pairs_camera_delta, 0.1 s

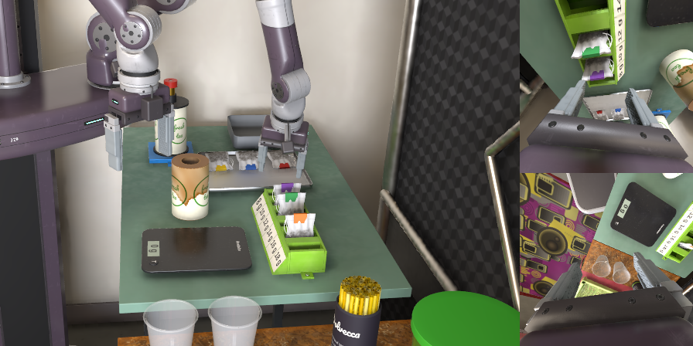R -208 -32 1256, -5 91 42, 72 -26 64, 94. L 46 -13 1599, -7 74 67, -98 -17 9, 74. Base. Camera 793, 5 -91 -42

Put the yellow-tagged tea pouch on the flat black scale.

R: position x=+1 y=+0 z=+0 | L: position x=-21 y=-18 z=+34 rotation rx=+0.2 ry=+14.5 rz=+14.1 | base forward=+0 left=+0 turn_left=+0.0
